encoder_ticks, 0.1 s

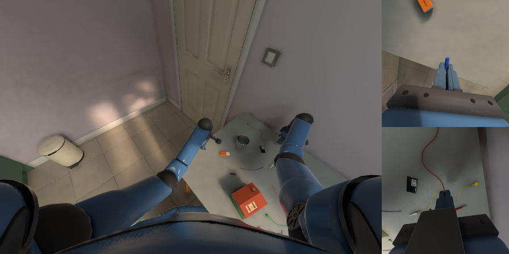R joints 40 44 50 0 -94 -66, 536 -600 861, 0 0 -100, 44 -90 0, 2. L joints -35 28 78 0 -106 86, 506 -80 863, 0 0 -100, -78 62 0, 7. Torso joints 673. Base. Camera 106 -1 1592, 61 -1 -79, -1 -100 0
2505,2544,2621,2048,981,1295,2,1653,2365,2938,2049,841,3030,7,673,0,0,2048

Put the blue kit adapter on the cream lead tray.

2504,2543,2622,2048,981,1296,0,1654,2365,2935,2049,843,3029,0,700,0,0,2048
